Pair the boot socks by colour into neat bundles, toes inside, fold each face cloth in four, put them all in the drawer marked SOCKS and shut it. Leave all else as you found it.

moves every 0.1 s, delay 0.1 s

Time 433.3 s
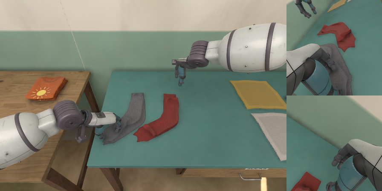C546 R551630407500600500500500600050t521523653i530593655m505593654e629528307 L458660339500600500421500439050t522477653i530407655m505406654e347597254 E500546

L500503500
L500503500
L500503500
L500503500
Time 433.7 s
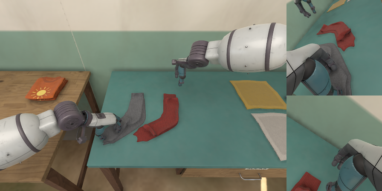C546 R551630407500600500500500600050t521523653i530593655m505593654e629528307 L458661339500600500421500439050t522477653i530407654m505407654e347597254 E500546

hold
L500503500
hold
Lm501500501
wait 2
Lt500498500i500501500m500502500
L501503500t500495500i500504500m500505500
L501503501
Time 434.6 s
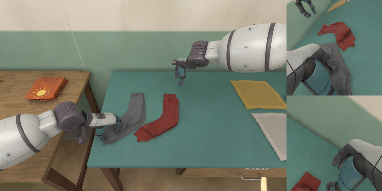C546 R551630407500600500500500600050t521523653i530593655m505593654e629528307 L458661339501600500421501439049t522477653i530408654m506408654e347597254 E500546

L502503501t500496500i500504500m500505500
L501503501t500496500i500504500m500505500
L501503501t500496500i500504500m500505500
L501503501t500496500i500504500m500505500
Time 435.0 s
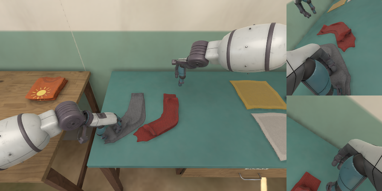C546 R551630407500600500500500600050t521523653i530593655m505593654e629528307 L459661340501600500421501439039t522472653i530412654m506414654e348598255 E500546

L501503501t500496500i500504500m500505500
L501503501t500496500i500504500m500504500
L501503501t500495500i500504500m500504500
L501503501t500495500i500504500m500504500
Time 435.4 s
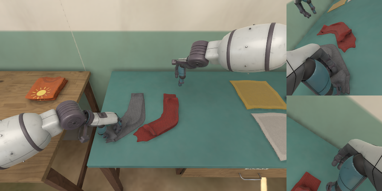C546 R551630407500600500500500600050t521523653i530593655m505593654e629528307 L460661340501600500421501439030t522468653i530416654m506419654e349599256 E500546

L501503501t500495500i500504500m500504500
L501503501t500495500i500504500m500504500
L501503501t500495500i500504500m500504500
L502503501t500495500i500504500m500504500
